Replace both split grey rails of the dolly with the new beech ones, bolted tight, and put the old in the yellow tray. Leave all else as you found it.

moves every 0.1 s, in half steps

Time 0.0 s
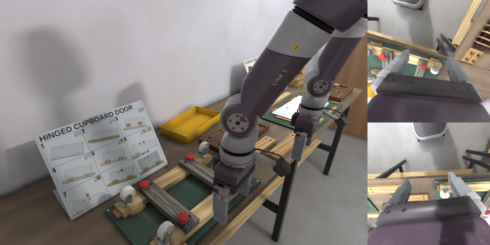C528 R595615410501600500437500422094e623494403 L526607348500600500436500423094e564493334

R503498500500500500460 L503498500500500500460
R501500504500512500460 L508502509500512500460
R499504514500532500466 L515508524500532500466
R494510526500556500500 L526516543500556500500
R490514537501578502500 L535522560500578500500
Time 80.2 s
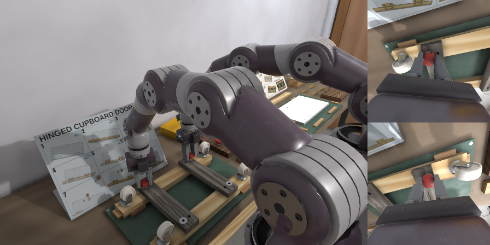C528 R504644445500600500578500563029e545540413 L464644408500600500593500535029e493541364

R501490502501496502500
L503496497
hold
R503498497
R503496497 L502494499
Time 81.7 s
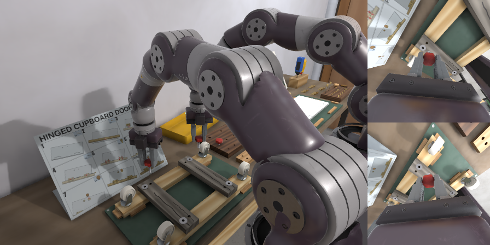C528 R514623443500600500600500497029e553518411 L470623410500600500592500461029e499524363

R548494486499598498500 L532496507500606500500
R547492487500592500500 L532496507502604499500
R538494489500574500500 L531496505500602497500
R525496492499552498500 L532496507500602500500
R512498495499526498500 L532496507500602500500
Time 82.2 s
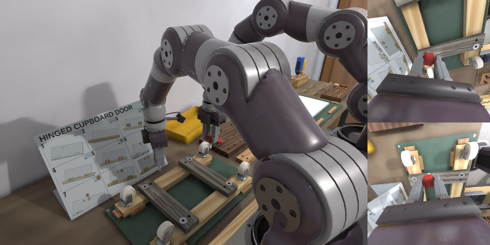C528 R524622441500600500571500430029e558512410 L479623413500600500519500402029e503522364

L531496505500604500500
R502496499 L529496507500602500500
L531496505499602498500
L532496507499602498500
L532496507500604500500
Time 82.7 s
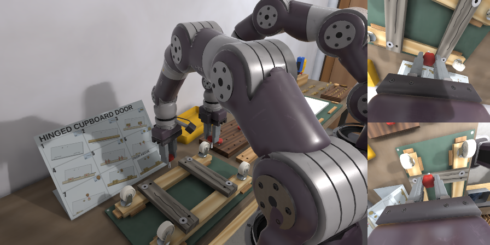C528 R525622441500600500569500427029e559512410 L487622415500600500430500429029e508521366

L532496507500604500500
L531496505500602500500
L531496505502602499500
L531496505500602497500
L529496507500600500500
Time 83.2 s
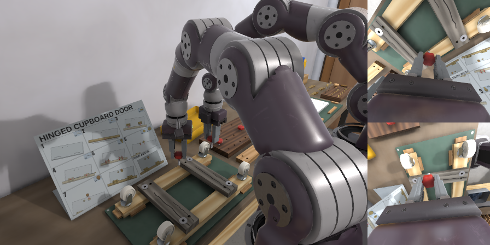C528 R525622441500600500569500427029e558512410 L496622418500600500402500519029e513520367

L528496505500594500500
L524496503500576500500
L517496501500554500500
L507498499500530500500
L502498499
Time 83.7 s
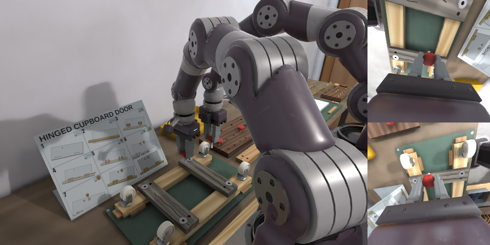C528 R525622441500600500569500427029e558512410 L501621419500600500431500572029e516520368

hold
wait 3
R500498497
R499498496
hold
hold
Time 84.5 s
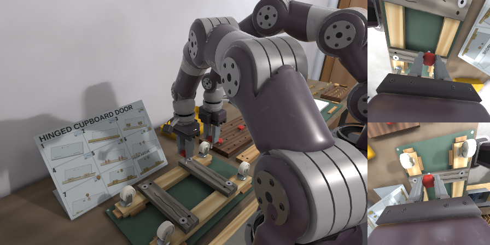C528 R525622441500600500569500427029e558512410 L501621419500600500431500573029e516520368

hold
B500497500
B501489500
B502478500
B503467500
